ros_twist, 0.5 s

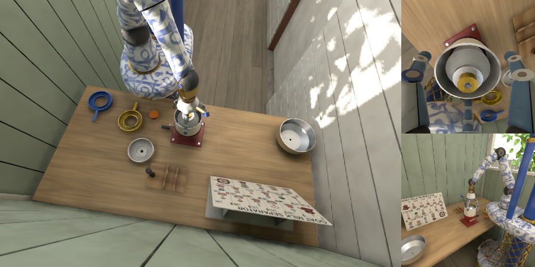R 302 266 200, 0 0 -100, 54 -84 0, 142, tips 0 -82 147, 70 40 147, -70 40 147. Base. Camera 693 341 942, -39 -1 -92, -16 98 6

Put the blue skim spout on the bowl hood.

twist: {linear: {x: -0.001, y: 0.000, z: 0.100}, angular: {x: 0.00, y: 0.00, z: 0.00}}
gripper: {position: 0.142}
thumb: {thumb_x: 0.000, thumb_y: 0.000, thumb_z: 0.000}
index: {index_x: 0.000, index_y: 0.000, index_z: 0.000}
middle: {middle_x: 0.000, middle_y: 0.000, middle_z: 0.000}
cmd_vel: {linear: {x: 0.000, y: 0.000}, angular: {z: 0.000}}
